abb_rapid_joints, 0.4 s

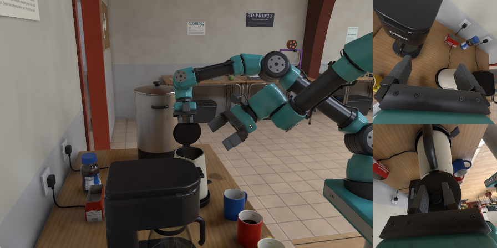R joints 5 46 57 7 81 78, 734 -334 288, -5 45 -89, -99 -11 0, 32. L joints -30 32 118 -110 45 142, 644 -19 364, 82 11 -57, 29 -93 24, 94. Camera 800 827 663, -6 -95 -30, -100 6 1
T_ROB_R: MoveAbsJ [5.0,45.6,57.1,6.8,80.6,77.7], vmax, fine, tool0;
T_ROB_R: g_MoveTo 31.6;
T_ROB_L: MoveAbsJ [-30.3,32.2,118.4,-109.8,45.2,141.9], vmax, fine, tool0;
T_ROB_L: g_MoveTo 94.0;

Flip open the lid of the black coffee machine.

T_ROB_R: MoveAbsJ [5.0,45.7,57.1,6.8,80.6,77.8], vmax, fine, tool0;
T_ROB_R: g_MoveTo 56.0;
T_ROB_L: MoveAbsJ [-27.0,25.8,120.3,-99.2,38.3,133.2], vmax, fine, tool0;
